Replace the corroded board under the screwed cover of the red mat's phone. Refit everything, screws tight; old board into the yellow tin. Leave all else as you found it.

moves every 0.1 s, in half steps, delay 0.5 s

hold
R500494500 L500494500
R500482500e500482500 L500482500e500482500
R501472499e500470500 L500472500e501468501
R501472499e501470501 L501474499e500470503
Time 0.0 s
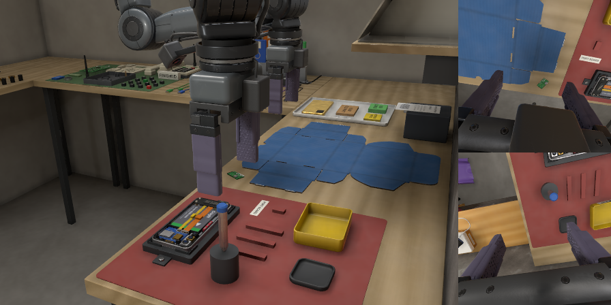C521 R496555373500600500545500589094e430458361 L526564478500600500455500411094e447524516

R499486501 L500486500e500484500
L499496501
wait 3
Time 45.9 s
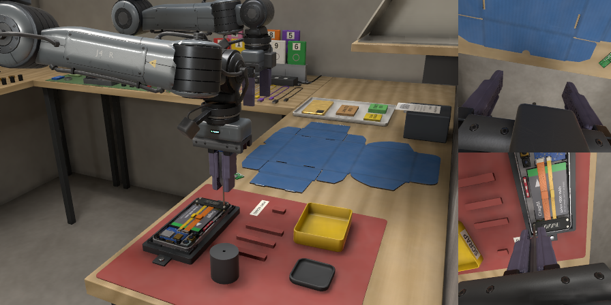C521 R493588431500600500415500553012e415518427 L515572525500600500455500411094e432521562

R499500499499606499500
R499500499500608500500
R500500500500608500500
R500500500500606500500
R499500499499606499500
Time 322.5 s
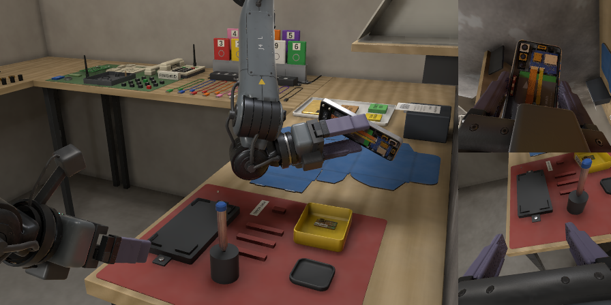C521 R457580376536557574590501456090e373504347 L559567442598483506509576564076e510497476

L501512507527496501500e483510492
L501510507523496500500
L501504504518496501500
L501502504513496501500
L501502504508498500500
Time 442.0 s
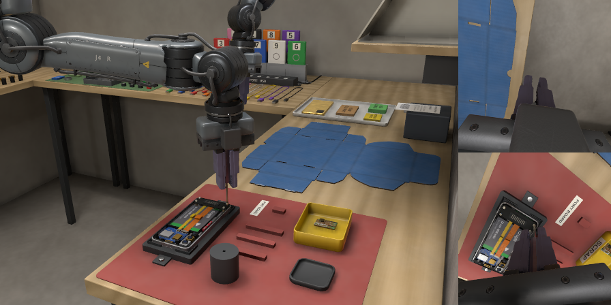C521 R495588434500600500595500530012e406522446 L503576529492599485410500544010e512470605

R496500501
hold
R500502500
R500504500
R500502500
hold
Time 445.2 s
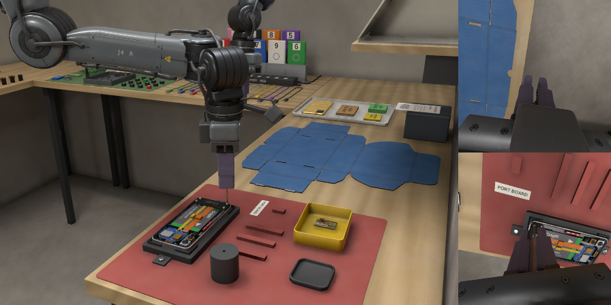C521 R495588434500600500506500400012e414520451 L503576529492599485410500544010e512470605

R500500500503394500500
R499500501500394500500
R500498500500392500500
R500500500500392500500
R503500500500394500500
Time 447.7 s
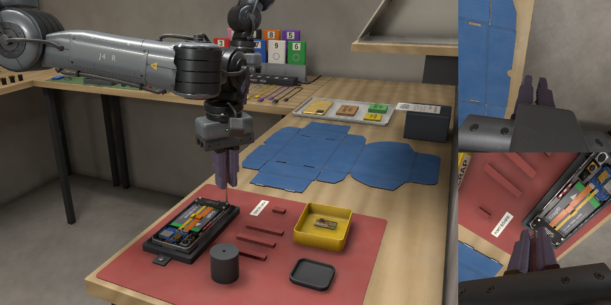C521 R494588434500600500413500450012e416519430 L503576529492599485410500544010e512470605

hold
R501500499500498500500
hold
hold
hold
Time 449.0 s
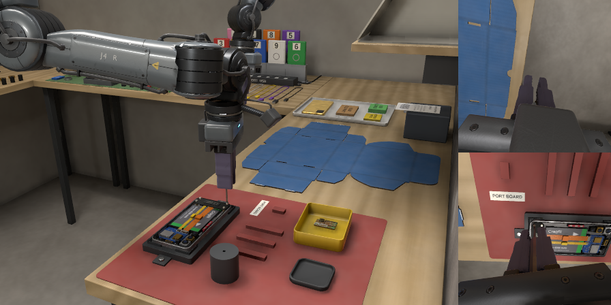C521 R494588434500600500477500403012e416519430 L503576529492599485410500544010e512470605

R499502501
R497500503
hold
hold
hold
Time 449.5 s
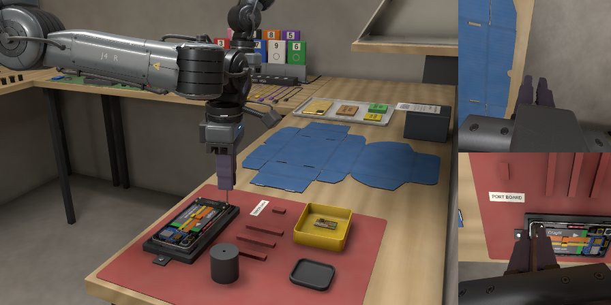C521 R495589434500600500477500403012e417519429 L503576529492599485410500544010e512470605

R500502500
hold
hold
hold
R501502499500526500500
R501502499500554500500
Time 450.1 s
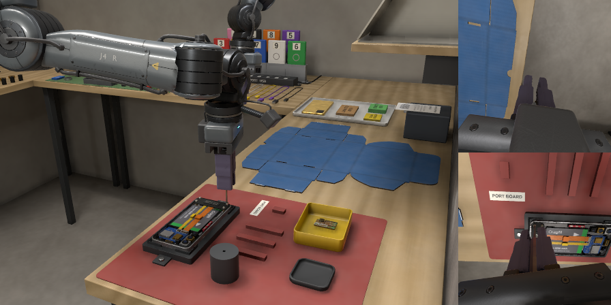C521 R494589434500600500477500403012e416519429 L503576529492599485410500544010e512470605

R500502500500580500500
R500502500500600500500
R500502500500608500500
R500502500500610500500
R500502500500610500500
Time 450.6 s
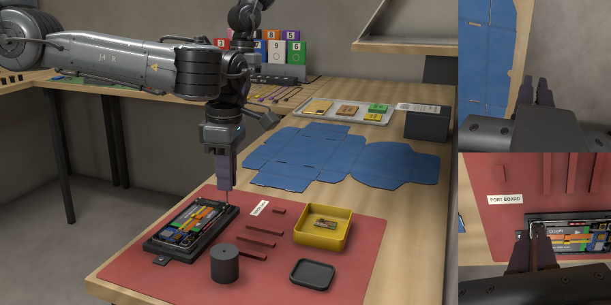C521 R495589434500600500463500407012e416519430 L503576529492599485410500544010e512470605

R500502500500610500500
R500502500500610500500
R500502500500610500500
R500502500500610500500
R500502500500610500500
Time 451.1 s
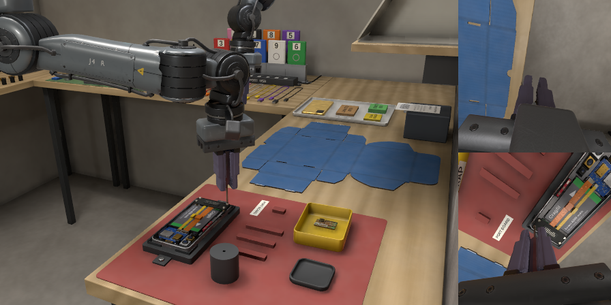C521 R495589434500600500403500477012e410521438 L503576529492599485410500544010e512470605

R500502500500610500500
R500502500500608500500
R500502500499608499500
R501502501499610499500
R500502500500610500500
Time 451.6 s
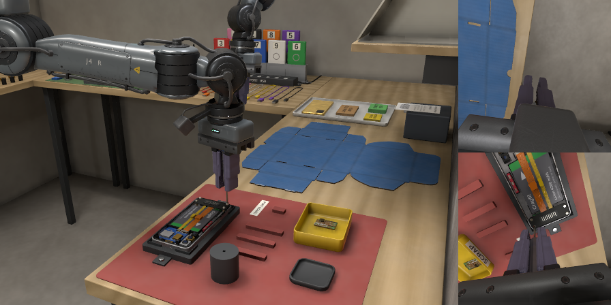C521 R495589434500600500431500573012e406522442 L503576529492599485410500544010e512470605

R500502500501610499500
R500502500501610499500e518496518
R501502501500608500500
R501502501500608500500
R500502500500610500500
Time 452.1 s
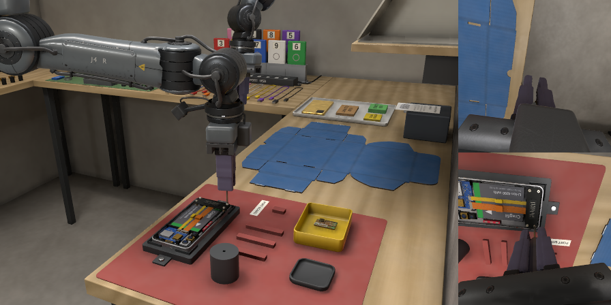C521 R495589434500600500529500596012e406522445 L503576529492599485410500544010e512470605

R500502500500610500500
R500502500500608500500
R500502500500608500500e527492524
R500502500500610500500e513496513
R500502500500608500500e503498506
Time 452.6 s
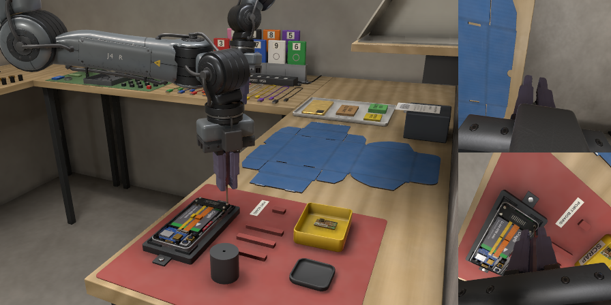C521 R495589434500600500597500523012e410521449 L503576529492599485410500544010e512470605

R500502500500608500500e500500503
R500502500500608500500e500500500
R500502500500604500500e499500501
R500502500500588500500e497500500
R500502500499564501500e497502497
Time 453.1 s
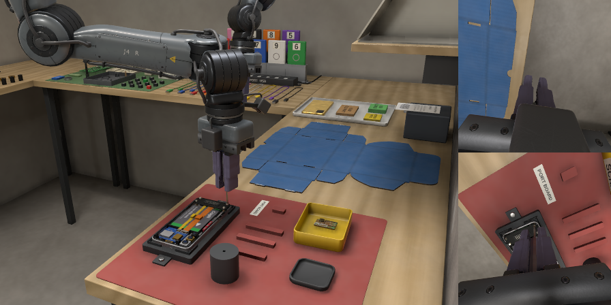C521 R495589434500600500568500426012e417520454 L503576529492599485410500544010e512470605

R500502500499534501500
R500502500500510500500
hold
hold
R500498500500492500500
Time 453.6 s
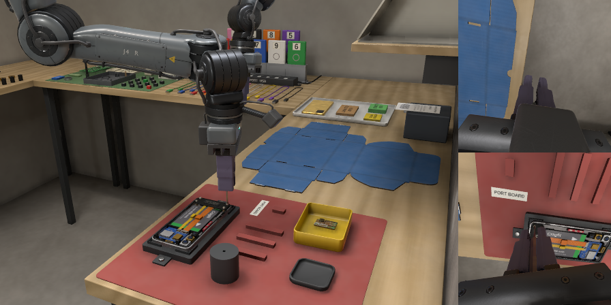C521 R495589434500600501481501402012e417520454 L503576529492599485410500544010e512470605

R500494500500482500500
R500492500499464499500
R500494500500444500500
R500498500500420500500
R501500499501400499500
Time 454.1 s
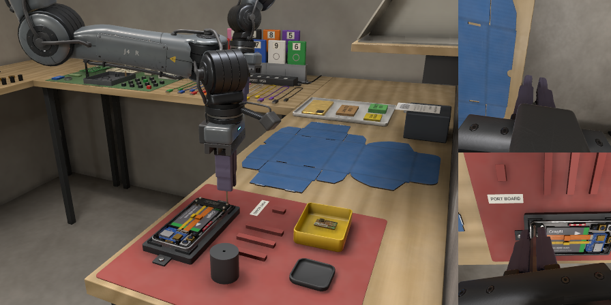C521 R495589434500600500472500404012e417520454 L503576529492599485410500544010e512470605

R500500500501394499500
R500500500500394500500
R500500500500394500500
R500500500500394500500
R499500501501392499500
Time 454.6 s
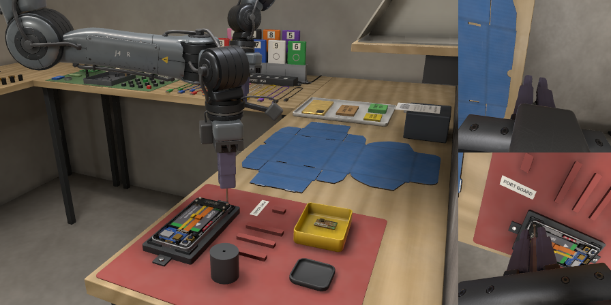C521 R495588434500600500525500403012e413521450 L503576529492598485410500544010e512470605

R500500500503392500500
R500500500500394500500
R501498499500394500500
R500500500500394500500
R500500500500392500500
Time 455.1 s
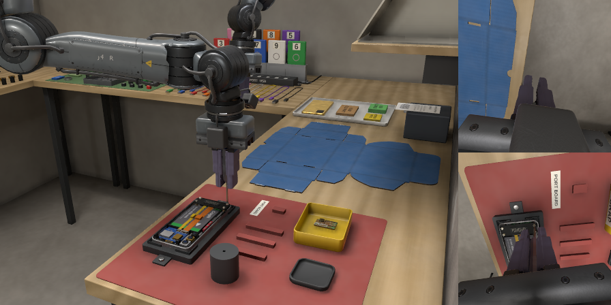C521 R495588434500600500596500472012e407522446 L503576529492598485410500544010e512470605

R499500501500392500500
R500500500500394500500
R500500500500394500500
R500500500501392501500e518498484
R500500500501392501500
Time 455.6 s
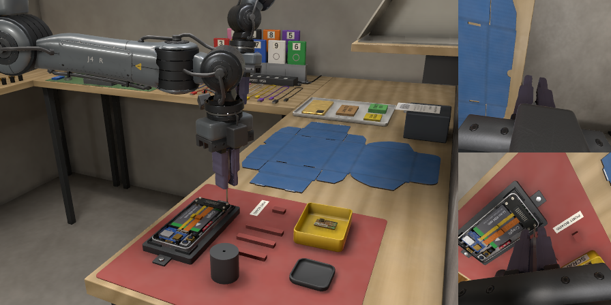C521 R495588434500600500573500569012e405522444 L503576529492599485410500544010e512470605

R501500499500394500500
R500500500500394500500
R500500500500394500500
R501498501500392500500
R500500500501392501500
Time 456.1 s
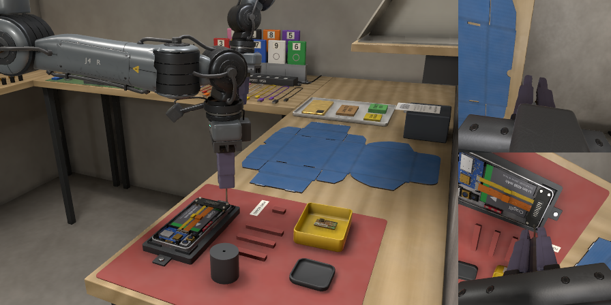C521 R494588434500600500488500599012e407522441 L503576529492599485410500544010e512470605

R499500499500394503500e525490469
R500500500500394500500e513494482
R499500501500394500500e501498496
R499500501500394500500e500500503
R501500501500392500500e501500501
